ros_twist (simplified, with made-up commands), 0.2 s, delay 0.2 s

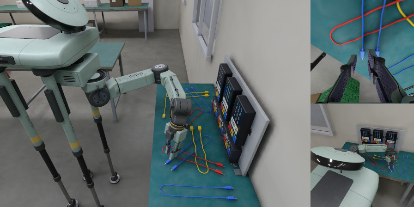R 630 -179 61, -13 -16 -98, 77 -64 0, 25. Base. Camera 673 -767 777, -15 79 -59, 99 17 -2

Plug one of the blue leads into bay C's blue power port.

twist: {linear: {x: 0.000, y: 0.000, z: 0.000}, angular: {x: 0.00, y: 0.00, z: 0.00}}
gripper: {position: 0.022}
cmd_vel: {linear: {x: 0.000, y: 0.000}, angular: {z: 0.00}}
